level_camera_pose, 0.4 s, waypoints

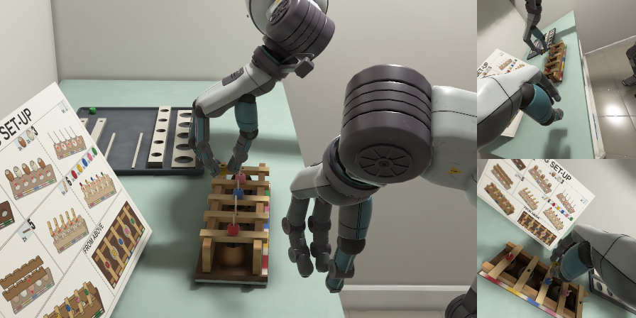R -18 423 1009, -1 100 1, -100 -1 -2, 9, tips 22 42 153, 34 72 155, 9 71 155. L 110 417 678, 0 100 0, 40 0 -92, 20, tips 21 -38 153, 30 -78 155, 6 -78 154. Base. Camera 559, 1 38 92, 100 -2 0
R495606502499600501400499498009t500500500i500500500m500500500 L528604419500600500540500408020t500500500i500500500m500500500 B500500500

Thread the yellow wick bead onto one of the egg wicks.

R501605491499600501400499504000t500505499i500498499m500497499 L527604419500600500540500408020
